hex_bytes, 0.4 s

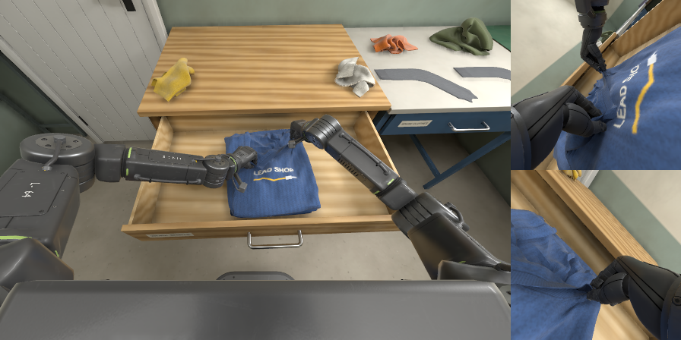R 139 545 477, -3 99 14, -23 -14 96, 0, tips 12 34 105, 18 45 106, 4 36 105, -11 38 102, -24 40 92. L -9 573 391, 21 94 28, -56 35 -75, 0, tips 13 -30 106, 19 -43 106, 4 -43 108, -11 -39 103, -23 -40 92. Base. Head 0 57. Camera 638, 0 84 54, 100 0 0

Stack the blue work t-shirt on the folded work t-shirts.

800800800800800800FFF8008008008008008008008008008008008008008008007F87F4808800800800FF7800800800800800800800800800800800800800800800800800800800800
